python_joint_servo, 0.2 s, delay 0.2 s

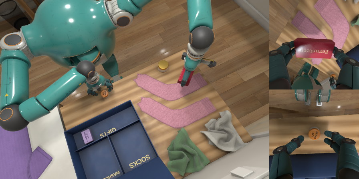R joints 115 34 -78 126 90 -85 21, 300 21 65, 0 0 -100, -10 100 0, 55, tips 0 -37 145, 12 36 147, -12 36 147. L joints 23 128 -2 107 -56 74 -25, 422 421 182, 1 0 -100, 71 -71 1, 94, tips 0 56 146, 12 -55 147, -12 -55 147. Torso joints 387. Base. Camera 689 143 852, -39 5 -92, 34 94 -9
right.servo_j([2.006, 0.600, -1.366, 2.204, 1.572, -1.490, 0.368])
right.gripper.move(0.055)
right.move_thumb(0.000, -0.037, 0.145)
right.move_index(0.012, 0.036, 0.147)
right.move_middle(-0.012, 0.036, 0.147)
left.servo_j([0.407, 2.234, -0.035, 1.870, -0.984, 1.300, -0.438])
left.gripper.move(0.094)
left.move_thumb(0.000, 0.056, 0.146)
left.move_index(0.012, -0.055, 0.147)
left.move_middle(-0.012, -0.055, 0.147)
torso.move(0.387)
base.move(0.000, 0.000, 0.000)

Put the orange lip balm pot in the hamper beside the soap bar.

right.servo_j([1.964, 0.580, -1.412, 2.197, 1.503, -1.469, 0.375])
right.gripper.move(0.056)
right.move_middle(-0.012, 0.035, 0.147)
left.gripper.move(0.079)
left.move_thumb(0.000, 0.043, 0.146)
left.move_index(0.012, -0.045, 0.147)
left.move_middle(-0.012, -0.045, 0.147)
